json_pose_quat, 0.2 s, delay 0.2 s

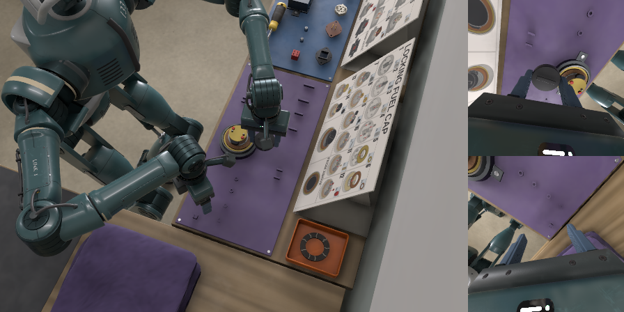R 419 -238 104, 1 1 -100, 77 -64 0, 81. L 515 -31 80, 0 1 -100, -99 -13 0, 53. Base. Camera 696 -619 1182, -19 42 -89, 93 36 -3
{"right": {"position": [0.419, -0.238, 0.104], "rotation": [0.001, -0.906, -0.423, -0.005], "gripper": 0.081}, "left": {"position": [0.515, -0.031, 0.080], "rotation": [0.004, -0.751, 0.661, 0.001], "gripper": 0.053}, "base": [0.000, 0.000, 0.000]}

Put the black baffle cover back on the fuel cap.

{"right": {"position": [0.418, -0.238, 0.104]}, "left": {"position": [0.442, -0.023, 0.083], "rotation": [0.000, -0.754, 0.656, 0.002], "gripper": 0.043}}
